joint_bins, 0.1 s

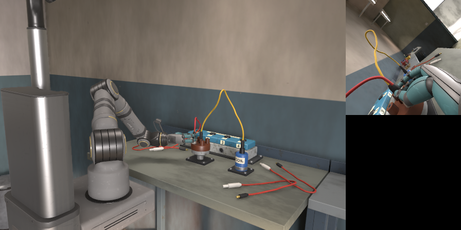R joints -59 52 -36 105 106 -68 57, 543 20 120, 94 -35 1, -35 -94 2, 5, tips 15 32 103, 19 50 104, 1 50 104. Torso joints 518. Base. Camera -480 -706 463, 76 62 -19, 64 -77 1

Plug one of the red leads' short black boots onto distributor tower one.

127 125 127 129 127 128 126 0 128 128 128 128 128 128 128 128 128 128 128 128 128
